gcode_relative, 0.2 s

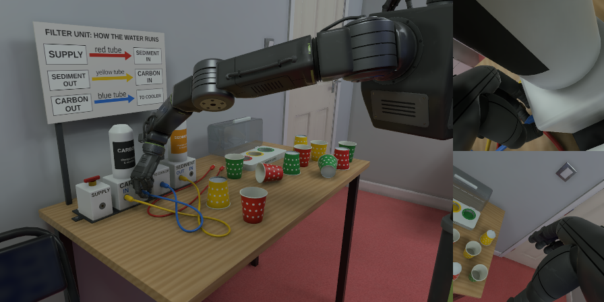R 379 -378 573, 0 0 -100, 100 0 0, 81, tips 13 -10 103, 18 89 104, 3 90 105, -11 90 102, -24 88 86. L 558 474 45, 8 -16 -98, 46 -87 18, 8, tips 11 -27 104, 22 -48 106, 3 -48 105, -9 -36 47, -18 -35 43. Base. Camera -306 743 418, 81 -52 -27, -54 -84 1

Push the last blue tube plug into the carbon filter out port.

T1 G91 G1 X0.8 Y0.1 Z-0.2
T2 G91 G1 X-2.9 Y-0.3 Z-0.4 A0.0 B0.0 C0.0 S0.0
